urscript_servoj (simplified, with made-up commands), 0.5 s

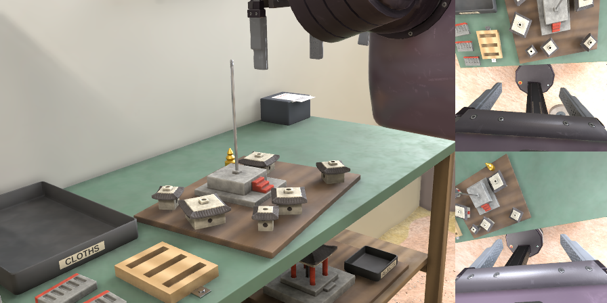R joints -5 121 19 124 -70 37 140, 391 -299 1115, 7 17 -98, -1 -99 -17, 110. L joints 161 27 -119 134 -49 50 -161, 299 72 1138, 0 0 -100, 0 -100 0, 110. Torso joints 744. Base. Camera -252 654 1249, 74 -60 -31, -64 -76 -5
right: servoj([-0.0801, 2.1171, 0.3393, 2.1584, -1.2255, 0.6473, 2.4518])
right: rq_move(0)
left: servoj([2.8110, 0.4763, -2.0694, 2.3424, -0.8603, 0.8640, -2.8047])
left: rq_move(0)
set_torso([0.744])
set_base([0.000, 0.000, 0.0000])

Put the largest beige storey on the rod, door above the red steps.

right: servoj([0.2114, 1.8923, -0.0308, 2.0302, -1.2158, 0.6524, 2.1036])
left: servoj([2.8117, 0.4764, -2.0703, 2.3419, -0.8611, 0.8645, -2.8063])
set_base([0.000, 0.000, -0.0002])
